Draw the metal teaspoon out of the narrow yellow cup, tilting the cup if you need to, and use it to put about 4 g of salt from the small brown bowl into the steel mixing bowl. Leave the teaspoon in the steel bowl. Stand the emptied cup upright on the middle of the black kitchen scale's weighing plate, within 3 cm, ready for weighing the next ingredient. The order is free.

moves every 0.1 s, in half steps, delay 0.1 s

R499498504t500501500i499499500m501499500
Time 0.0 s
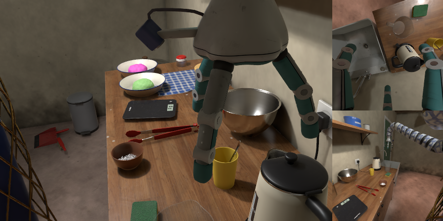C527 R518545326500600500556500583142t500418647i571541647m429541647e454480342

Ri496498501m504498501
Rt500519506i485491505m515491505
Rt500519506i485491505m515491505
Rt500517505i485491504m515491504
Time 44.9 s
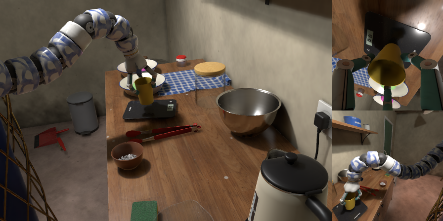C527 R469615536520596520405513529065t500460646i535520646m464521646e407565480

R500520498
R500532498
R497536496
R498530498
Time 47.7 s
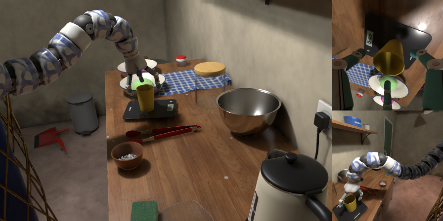C527 R469613535521596520405514529107t500439647i553531647m447530647e407564480

R508408509510500488500
R508410509513500485500
R505426507512498488500
R503448506508500490500
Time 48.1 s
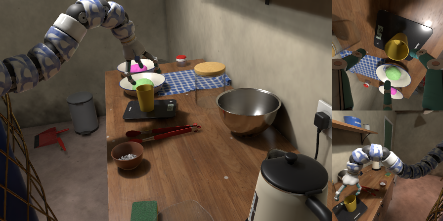C527 R471600537527593525406519530107t500439647i553531647m447530647e406561481

R503472504505500495500
hold
hold
hold
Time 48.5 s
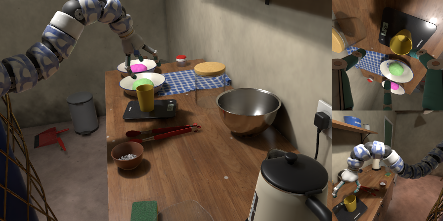C527 R471595537529591528407520531107t500439647i553531647m447530647e405560480

hold
hold
hold
hold
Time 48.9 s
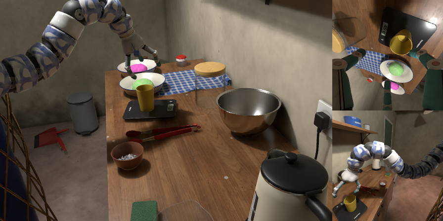C527 R471595537529591528407520531107t500439647i553531647m447530647e405560480

hold
hold
hold
hold
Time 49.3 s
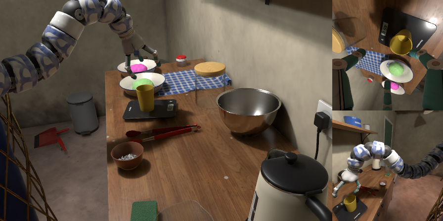C527 R471595537529591528407520531107t500439647i553531647m447530647e405560480

done
